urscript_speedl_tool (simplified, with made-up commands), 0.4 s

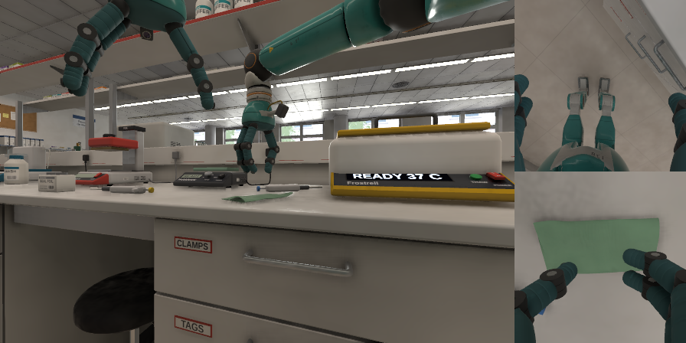R 5 -11 505, 0 100 0, -71 0 -71, 43, tips 0 -31 146, 12 29 147, -12 29 147. L -138 -103 275, 0 100 0, 90 0 44, 126, tips 0 75 145, 12 -74 147, -12 -74 147. Camera 65, 0 0 100, 100 0 0

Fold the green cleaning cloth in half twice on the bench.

right: speedl(in_tool([-0.006, -0.001, 0.048, 0.00, 0.00, 0.01]), a=5)
right: rq_move(169)
right: set_thumb([0.000, 0.000, 0.000])
right: set_index([0.000, 0.000, 0.000])
right: set_middle([0.000, 0.000, 0.000])
left: speedl(in_tool([0.000, 0.000, 0.000, 0.00, 0.00, 0.00]), a=5)
left: rq_move(0)
left: set_thumb([0.000, 0.000, 0.000])
left: set_index([0.000, 0.000, 0.000])
left: set_middle([0.000, 0.000, 0.000])
